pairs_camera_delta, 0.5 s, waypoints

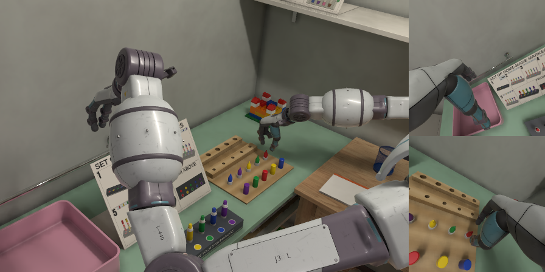R 267 33 1763, -4 84 54, -57 -46 68, 20, tips 21 30 153, 23 86 155, 9 54 93. L -225 -7 1074, -5 84 54, 77 38 -52, 119, tips 22 14 152, 30 -130 154, 6 -130 154. Base. Camera 1050, 6 -84 -54

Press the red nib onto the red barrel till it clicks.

R: position x=-1 y=+15 z=+10 rotation rx=+0.1 ry=+0.0 rz=+0.0 grip=-8 thumb thumb_x=+0 thumb_y=+6 thumb_z=+0 index index_x=+0 index_y=-4 index_z=+0 middle middle_x=+0 middle_y=+0 middle_z=+0 | L: position x=+0 y=+0 z=+0 | base forward=+0 left=+0 turn_left=+0.0
